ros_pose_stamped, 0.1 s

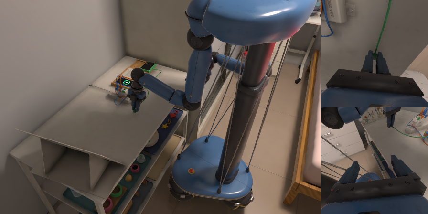R 233 -18 111, 6 91 -41, 100 -6 0, 92. L 392 336 56, 3 14 -99, -97 -23 -6, 15. Base. Camera -438 1085 1054, 48 -57 -67, -77 -64 -1
right_pose: {position: {x: 0.2330, y: -0.0180, z: 0.1110}, orientation: {x: -0.612, y: -0.575, z: -0.396, w: 0.373}}
right_gripper: {position: 0.0922}
left_pose: {position: {x: 0.3924, y: 0.3364, z: 0.0557}, orientation: {x: -0.782, y: 0.618, z: 0.035, w: 0.065}}
left_gripper: {position: 0.0146}
base: {forward: 0.0000, left: 0.0000, turn_left: 0.000}

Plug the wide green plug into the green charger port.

right_pose: {position: {x: 0.2335, y: -0.0176, z: 0.1111}, orientation: {x: -0.612, y: -0.575, z: -0.396, w: 0.372}}
left_pose: {position: {x: 0.4320, y: 0.3416, z: 0.0693}, orientation: {x: -0.781, y: 0.614, z: -0.117, w: -0.016}}
left_gripper: {position: 0.0000}
base: {forward: -0.0001, left: 0.0000, turn_left: 0.000}
